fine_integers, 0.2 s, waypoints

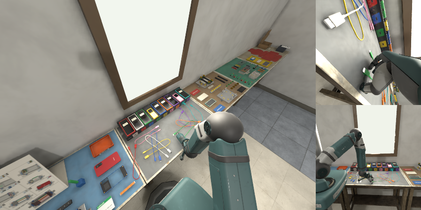R 351 373 -1, 48 -2 -88, 8 100 3, 14, tips 17 26 106, 17 68 108, 6 43 75. Base. Head 52 50. Camera -13 233 826, 40 51 -77, 79 -62 0
35112,37304,-80,1194,26340,74,1443,1714,2600,10620,1721,6753,10791,640,4333,7469,0,0,0,9080,8726

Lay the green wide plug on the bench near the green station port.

35127,37325,-277,1203,26324,45,1148,1703,2905,10610,1715,6351,10781,613,4359,7460,-2,0,1,9080,8726
